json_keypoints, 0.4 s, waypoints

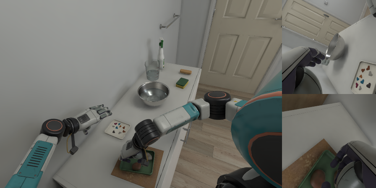R 350 249 48, -8 -19 -98, 45 87 -21, 15, tips 17 24 104, 17 71 105, 6 36 87, -9 31 78, -19 32 70. L 539 362 153, 49 -18 -85, -25 91 -34, 93, tips 15 24 116, 21 -117 111, 4 -118 115, -13 -119 111, -29 -113 89. Camera 40 281 688, 74 -21 -64, -32 -95 -7
{"right": {"points": [359.4, 272.5, 165.7, 342.0, 233.9, 52.1, 357.6, 264.2, 44.8], "thumb": [16.7, 23.8, 104.3], "index": [17.0, 71.3, 105.3], "middle": [6.4, 36.0, 86.5], "ring": [-8.6, 31.2, 78.2], "little": [-18.5, 32.0, 70.1]}, "left": {"points": [479.8, 384.2, 255.4, 524.6, 413.5, 134.0, 552.8, 310.9, 172.4], "thumb": [14.6, 23.7, 115.6], "index": [20.9, -116.8, 111.2], "middle": [3.8, -117.8, 114.9], "ring": [-12.7, -118.8, 111.1], "little": [-28.6, -113.5, 89.2]}}

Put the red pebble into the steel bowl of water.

{"right": {"points": [365.3, 275.6, 160.3, 338.5, 236.6, 48.7, 357.5, 264.2, 39.8], "thumb": [16.7, 23.6, 104.4], "index": [16.6, 71.4, 105.3], "middle": [6.4, 36.1, 86.3], "ring": [-8.7, 31.1, 78.1], "little": [-18.0, 32.5, 70.4]}, "left": {"points": [479.8, 384.3, 255.4, 524.6, 413.6, 134.1, 552.8, 311.0, 172.4], "thumb": [14.1, 24.2, 115.3], "middle": [3.9, -117.6, 115.2], "ring": [-12.6, -119.7, 111.1], "little": [-28.5, -113.7, 89.2]}}
